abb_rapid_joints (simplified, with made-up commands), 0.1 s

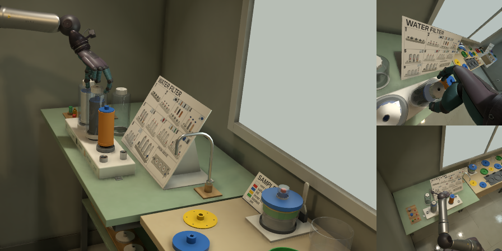R joints -60 50 -85 88 32 55 32, 595 6 243, -1 1 -100, 63 -78 -1, 66, tips 14 6 125, 23 87 125, 6 88 125, -10 40 60, -22 40 54. Torso joints 627. Base. Camera 90 -1597 744, 46 82 -35, 89 -46 8
MoveAbsJ [-59.6,49.9,-84.8,87.8,31.7,55.3,31.7], v10, fine, tool0;
g_MoveTo 66.4;
Set_thumb [14.3,6.0,124.6];
Set_index [23.5,86.9,125.4];
Set_middle [6.1,88.0,125.2];
Set_ring [-9.9,40.1,60.2];
Set_little [-22.1,40.3,54.0];
Set_torso [627.0];
Set_base [0.0,0.0,0.0];

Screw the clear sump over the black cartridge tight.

MoveAbsJ [-52.9,30.2,-68.2,95.8,33.5,37.6,-6.6], v800, fine, tool0;
g_MoveTo 66.9;
Set_thumb [14.6,5.5,124.6];
Set_index [23.4,88.1,125.3];
Set_middle [6.1,87.7,125.1];
Set_ring [-9.9,40.5,63.5];
Set_little [-21.1,39.7,57.2];
Set_base [-0.1,0.0,0.0];
